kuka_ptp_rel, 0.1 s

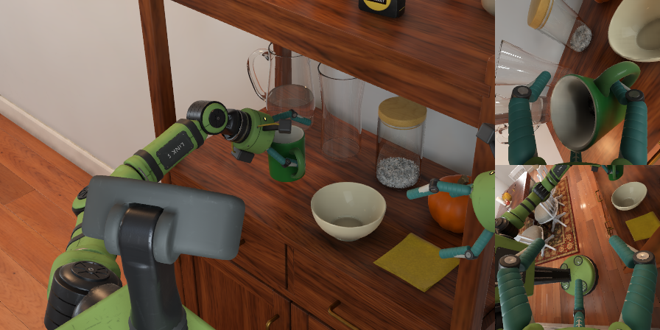R joints 96 37 -60 74 -47 90 -48, 494 -70 333, -14 81 -57, 98 18 0, 102. L joints 66 53 -46 61 -93 50 -52, 715 408 131, 80 -27 -54, -52 -77 -37, 90. Torso joints 629. Camera -323 -576 1080, 55 61 -57, 72 -69 -4

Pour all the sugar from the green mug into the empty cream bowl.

L: PTP_REL {A1 0.49, A2 -0.42, A3 -0.09, A4 2.57, A5 0.21, A6 1.11, A7 3.89}
L: GRIP(80.8)
